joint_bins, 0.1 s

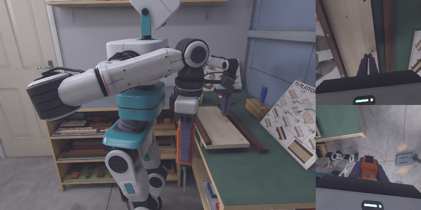R joints 92 95 -75 125 -80 104 32, 298 -420 232, -1 0 -100, -2 -100 0, 42. L joints 76 40 -80 104 80 -93 -11, 446 169 109, -1 0 -100, 96 27 -1, 6. Torso joints 387. Base. Camera 338 -871 542, -23 90 -36, 97 24 -2

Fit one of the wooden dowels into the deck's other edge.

128 128 128 128 128 128 128 63 129 113 128 115 126 127 130 0 128 128 128 128
